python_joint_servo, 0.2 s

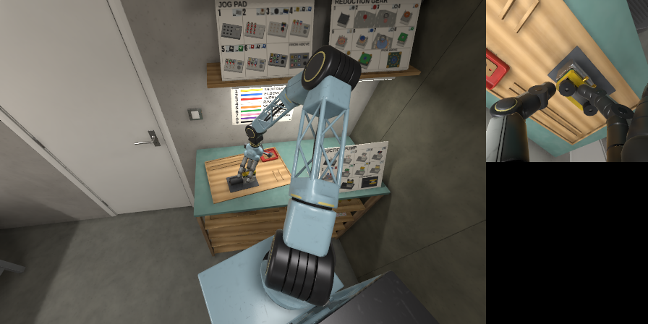R joints 44 53 31 107 -48 33 -105, 653 -217 1033, 0 0 -100, -55 83 0, 35, tips 0 -30 176, 30 124 158, 0 28 178, -30 125 157. Torso joints 768. Camera 10 168 1917, 59 -29 -75, -44 -90 0
arm.servo_j([0.763, 0.925, 0.536, 1.873, -0.833, 0.582, -1.833])
arm.gripper.move(0.035)
arm.move_thumb(0.000, -0.030, 0.176)
arm.move_index(0.030, 0.124, 0.158)
arm.move_middle(0.000, 0.028, 0.178)
arm.move_ring(-0.030, 0.125, 0.157)
torso.move(0.768)

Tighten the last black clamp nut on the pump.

arm.servo_j([0.761, 0.926, 0.532, 1.872, -0.829, 0.580, -1.820])
arm.gripper.move(0.025)
arm.move_thumb(0.000, -0.025, 0.176)
arm.move_middle(0.000, 0.022, 0.178)
